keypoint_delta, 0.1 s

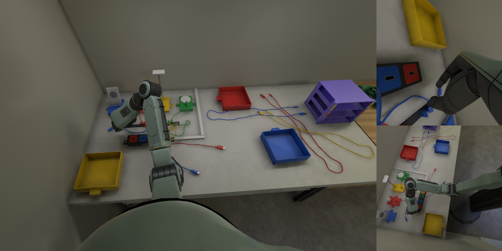R -305 661 520, -32 88 34, -77 -3 -63, 12, tips 19 34 148, 21 78 150, 8 52 90, -13 48 80. Base. Head -17 51. Camera 720, 0 78 62, 100 0 0

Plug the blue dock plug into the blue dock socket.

R474491494520501509514500519t500500500i500500500m500500500r500500500 B500500500 E501500
